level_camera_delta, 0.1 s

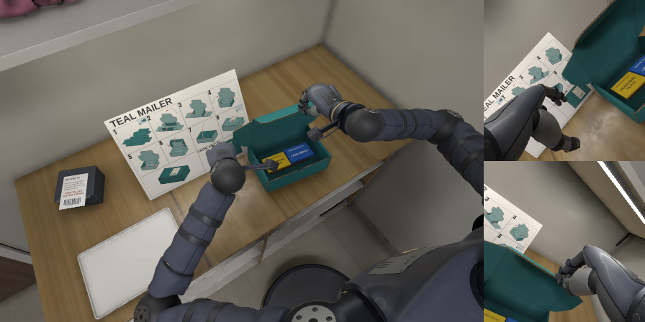R 172 596 519, -18 90 41, -35 -44 83, 0, tips 15 43 124, 24 50 125, 6 51 124, -10 41 63, -21 39 57. L -42 692 382, -2 100 9, 20 10 -98, 73, tips 15 -2 125, 24 -90 125, 6 -90 125, -10 -40 66, -21 -39 59. Base. Camera 870, -1 86 50, 100 1 0

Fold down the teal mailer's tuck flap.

R503529495510500504500t501505498i498493497m500498499r500500499l500500499 L499501503500500500499t500500500i500500500m500500500r500500500l500500499 B500500500
